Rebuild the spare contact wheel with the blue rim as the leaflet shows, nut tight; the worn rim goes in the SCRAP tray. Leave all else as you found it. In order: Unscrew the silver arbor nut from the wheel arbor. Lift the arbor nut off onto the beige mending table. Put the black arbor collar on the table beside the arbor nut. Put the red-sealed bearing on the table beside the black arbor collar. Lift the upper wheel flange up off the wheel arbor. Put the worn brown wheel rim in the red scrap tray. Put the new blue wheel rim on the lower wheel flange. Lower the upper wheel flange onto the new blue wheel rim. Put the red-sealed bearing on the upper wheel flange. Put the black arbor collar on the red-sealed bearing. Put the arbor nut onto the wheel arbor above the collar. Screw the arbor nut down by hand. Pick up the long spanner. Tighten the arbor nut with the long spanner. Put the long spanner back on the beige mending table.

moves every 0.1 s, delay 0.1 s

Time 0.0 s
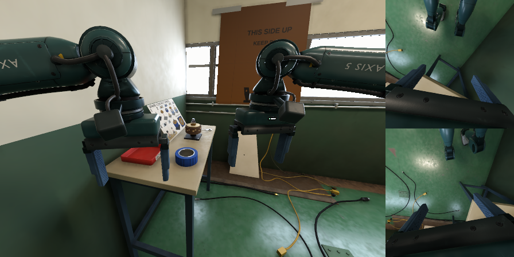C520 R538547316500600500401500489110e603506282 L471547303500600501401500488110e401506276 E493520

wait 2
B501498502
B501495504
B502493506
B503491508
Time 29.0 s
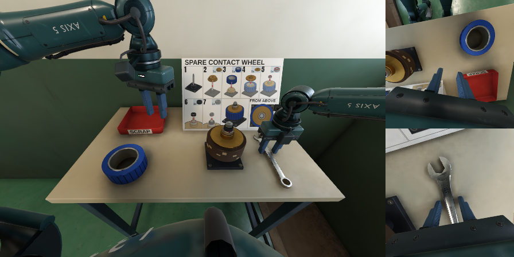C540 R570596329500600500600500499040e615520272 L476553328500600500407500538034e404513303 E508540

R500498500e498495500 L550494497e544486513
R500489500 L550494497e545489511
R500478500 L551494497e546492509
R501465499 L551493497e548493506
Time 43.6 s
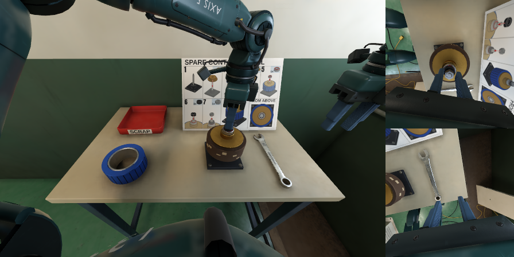C540 R588552311500600500600500500040e625511247 L527560325500600500540500592027e461487295 E508540

L501500500500552500500e494510511
L500500500500552500500
L500500500500553499500
L500500500499553499500
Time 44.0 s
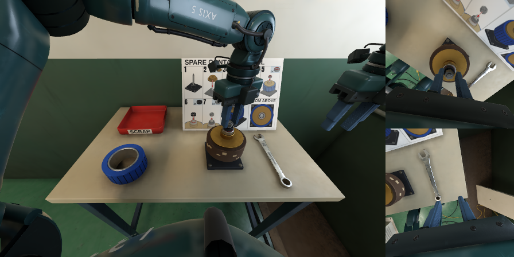C540 R588552311500600500600500500040e625511247 L527560325500600500594500535027e457492300 E508540

L500500500500552500500
L500500500500552500500
L500500500500552500500e497510507
L500501500500552500500
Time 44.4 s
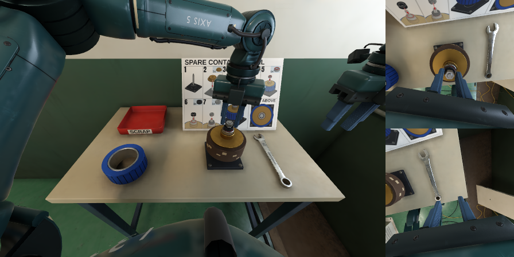C540 R588552311500600500600500500040e625511247 L527560325500600500590500457027e455498305 E508540

L500501499500553500500
L500500500499553500500
L500500500499552499500
L500500500500552499500e497508505
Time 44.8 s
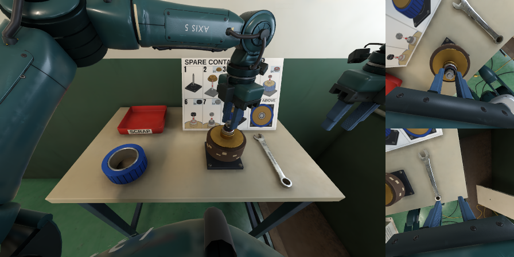C540 R588552311500600500600500500040e625511247 L527560325500600500531500405027e454503309 E508540

L500500500500552500500
R500500500 L501500500500552500500
L501501500500552500500
L500500500500553500500
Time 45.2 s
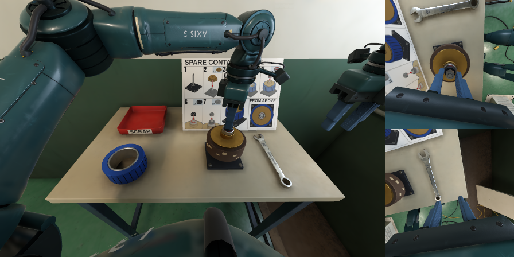C540 R588552311500600500600500500040e625511247 L527560325500600500453500412027e453508311 E508540

L500500500499553500500
L500500500499552500500e500507503
L500500500500552500500
L500500499500553499500
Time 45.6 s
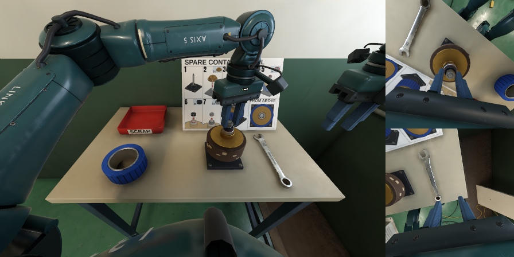C540 R588552311500600500600500500040e625511247 L527560325500600500402500482027e453513313 E508540

L500500500499553500500
L500500500500552500500
L500500500500540500500
L500500500500519500500
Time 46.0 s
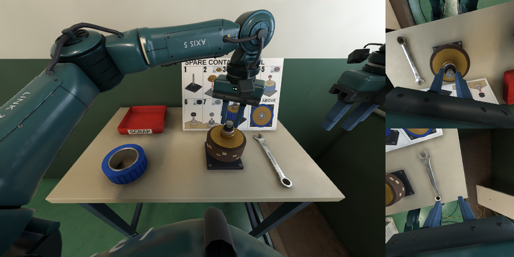C540 R588552311500600500600500500040e625511247 L527560325500600500414500550027e453517315 E508540

hold
hold
L500500500500500500486
hold
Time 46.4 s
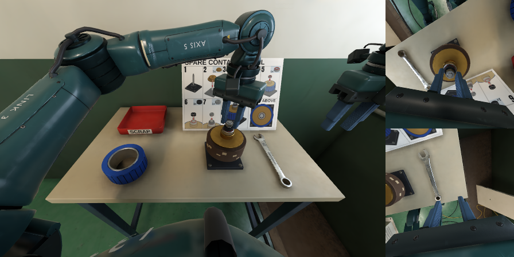C540 R588552311500600500600500500040e625511247 L527560325500600500423500564027e453517315 E508540

hold
hold
hold
L500500500500500500493
L500500500500488500504
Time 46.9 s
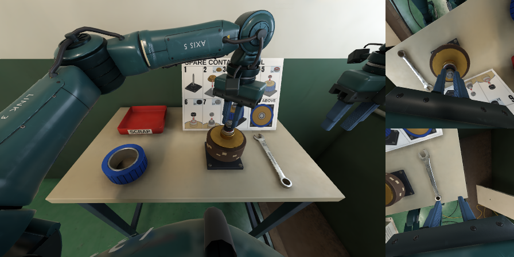C540 R588552311500600500600500500040e625511247 L527560325500600500423500564018e453517315 E508540

L500500500500466500500e499492497
L500500500500452500500
L500500499500448500500
L500500499500448500500
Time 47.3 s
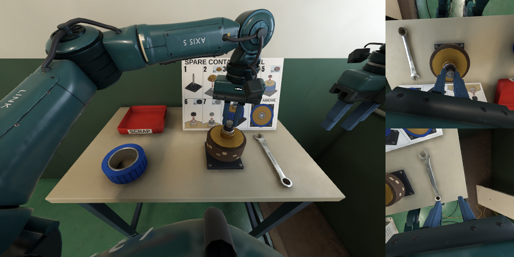C540 R588552311500600500600500500040e625511247 L527559326500600500401500516018e453515314 E508540

L501500499500448501500
L501500499500447501500
L501500499500447500500e501488495
L501500500500448500500
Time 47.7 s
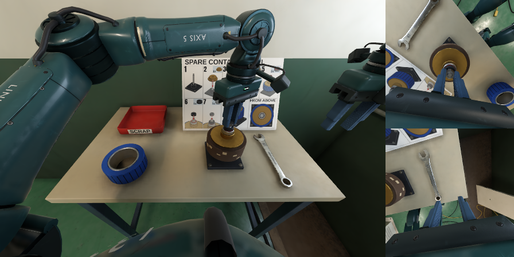C540 R588552311500600500600500500040e625511247 L527559325500600500427500432018e453510312 E508540

L501500500501448500500
L502500500501448501500
L502500500500448501500
L502500500500447500500e502487493
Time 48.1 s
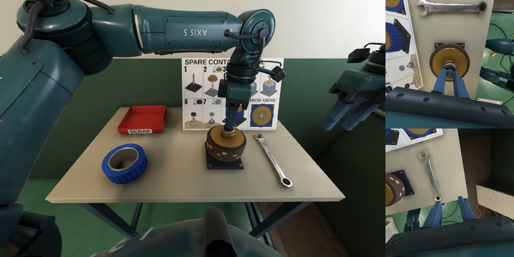C540 R588552311500600500600500500040e625511247 L526559325499600500488500401018e453506310 E508540

L502500501501447500500
L502500501501448500500
L502500501501448500500
L501500501501447500500
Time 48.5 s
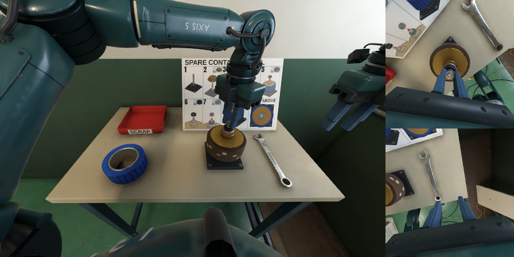C540 R588552311500600500600500500040e625511247 L527560325499600499563500422018e454502308 E508540

L501500502501447500500
L501500502501448500500e505486489
L501500502501448501500
L501500502501447501500
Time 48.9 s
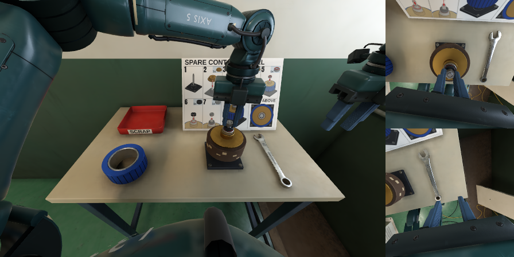C540 R588552311500600500600500500040e625511247 L527559325500600499600500502018e456495303 E508540

L500500502501447501500
L500500502501447501500
L500500502501447501500
L500500502501448501500e510487485
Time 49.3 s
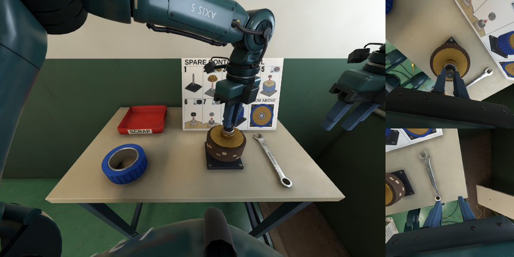C540 R588552311500600500600500500040e625511247 L527559325500600499567500574018e459490298 E508540

L499500502501448501500
L499500502500459501500
L499500501500481501500
hold
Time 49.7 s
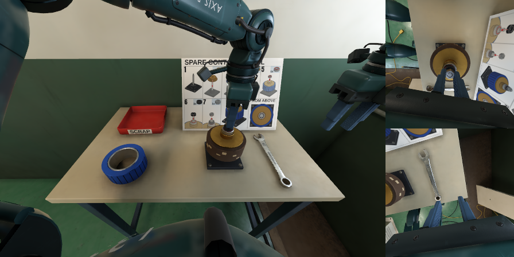C540 R588552311500600500600500500040e625511247 L527559325501600499517500598018e461486293 E508540

hold
L499500501501500501510
L499500501500500501509
hold
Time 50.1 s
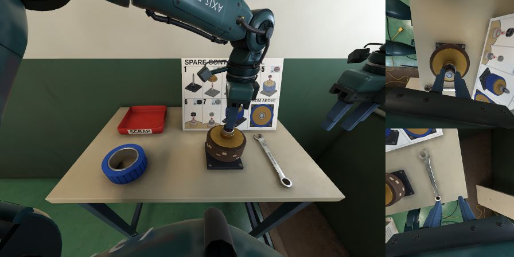C540 R588552311500600500600500500040e625511247 L527559325500600500517500599027e462486293 E508540

hold
L500500500501504500500
L500500500500522500500
L500500500500540499500
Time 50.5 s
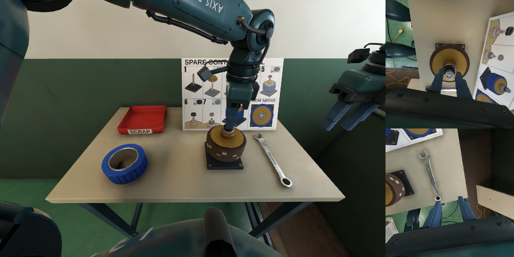C540 R588552311500600500600500500040e625511247 L527559325500600500531500595027e461487294 E508540

L500500501500548499500
L500500500500549500500
L500500500500549500500
L500500500500550500500e495510510
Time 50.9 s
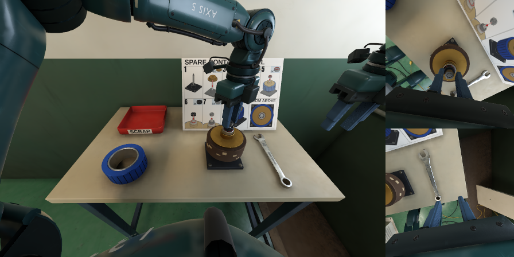C540 R588552311500600500600500500040e625511247 L527559325500600500582500557027e458491299 E508540

L500500500500550500500
L500500500500549500500
L500500500499549500500
L500500500499550500500
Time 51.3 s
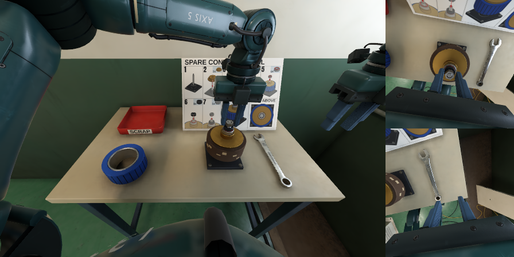C540 R588552311500600500600500500040e625511247 L527559325500600500599500484027e456496303 E508540

L500500500500550499500e496509507
L500500500500549499500
L501500500500549500500
L500501500500549500500
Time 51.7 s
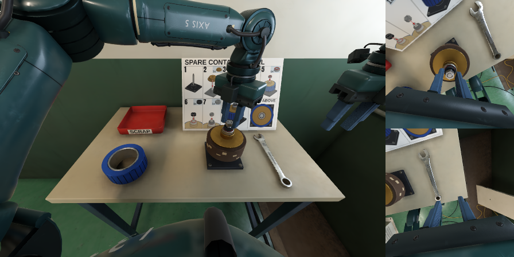C540 R588552311500600500600500500040e625511247 L527559325500600500553500415027e454502308 E508540

L500501500500549499500
L500500500499550500500
L500500500499550500500e500508504
L500500499500549500500
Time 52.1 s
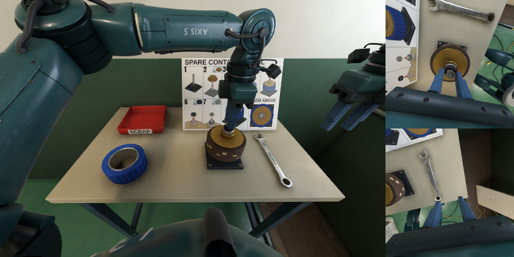C540 R588552311500600500600500500040e625511247 L527559325500600500489500401027e453506310 E508540

L500500499500549500500
L500500500500550500500
L500500501500550499500
L500500500499546499500
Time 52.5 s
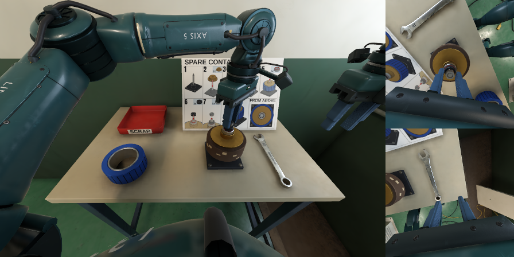C540 R588552311500600500600500500040e625511247 L527559325500600501423500436027e453510312 E508540

L500501500499528500500
L500500500500510500500
hold
L500500500500499500486
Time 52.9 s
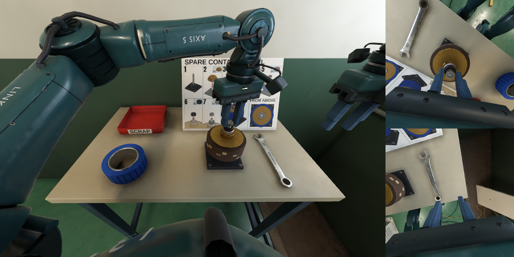C540 R588552311500600500600500500040e625511247 L527559325500600500406500466027e453513313 E508540

hold
hold
L501500500
L501500500500496500500
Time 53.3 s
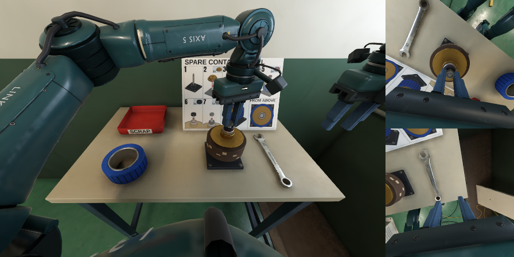C540 R588552311500600500600500500040e625511247 L527559325500600500406500465018e453513313 E508540

L501500500500477500493
L501500500500457500504e500488495
L501500500501448501500
L501500500501446501500
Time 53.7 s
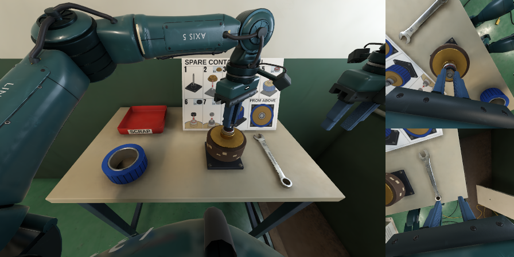C540 R588552311500600500600500500040e625511247 L527559325500600500430500429018e453510312 E508540

L501500500500446500500
L501499500500446500500
L501499500501446500500
L501499501501447500500
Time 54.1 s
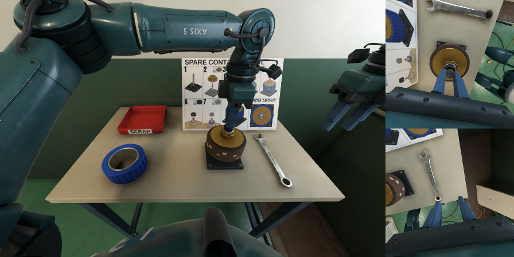C540 R588552311500600500600500500040e625511247 L526559325500600500504500400018e453506310 E508540

L501499501500447501500e504486491
L501499501501447501500
L501499501501447500500
L501499501501447500500
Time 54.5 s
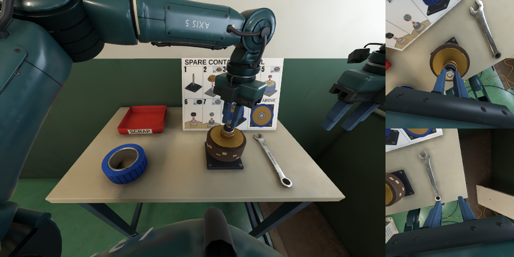C540 R588552311500600500600500500040e625511247 L527559325500600500575500434018e454500307 E508540

L501499501501447501500
L501499501501447501500
L501499502501447500500e506485488
L500499502501451500500
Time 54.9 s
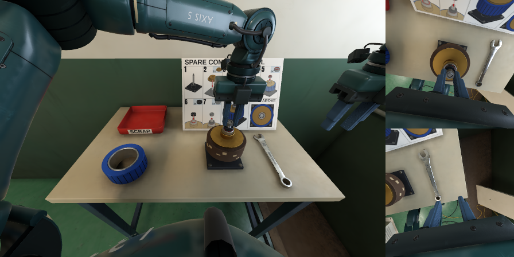C540 R588552311500600500600500500040e625511247 L527559325500600499598500518018e456494302 E508540

L500498501501470500500
L500497501500489500500
hold
hold
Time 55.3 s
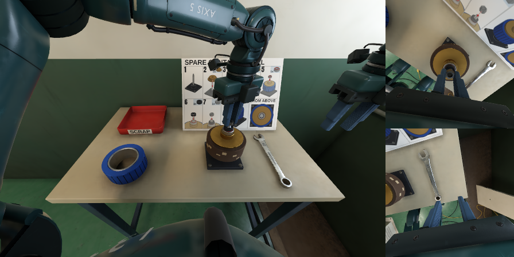C540 R588552311500600500600500500040e625511247 L527558325500600499590500544018e457492300 E508540

hold
L500489501501501500500
L499479500501504500500
L494484498500516500500
L490495496499528500500
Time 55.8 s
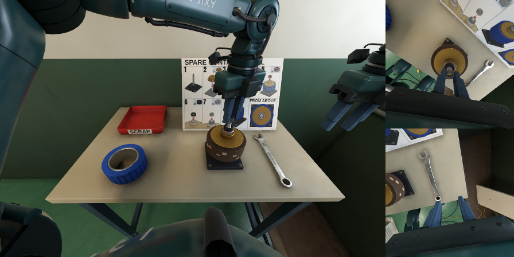C540 R588552311500600500600500500040e625511247 L527554325500600500591500541018e457491299 E508540

L488500496499534500500
L488501495500536500500
L487502494500536500500
L487502495500536500500
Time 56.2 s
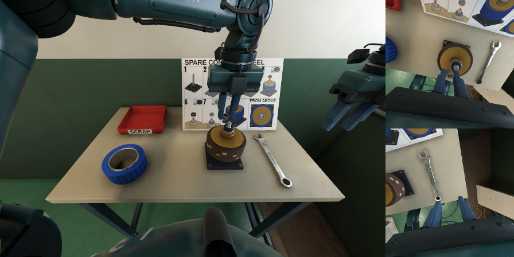C540 R588552311500600500600500500040e625511247 L522553323500600500600500494018e450492302 E508540

L488501495500536500500e486505504
L488501495499536500500e486505504
L488501495499535500500
L488502495500535500500
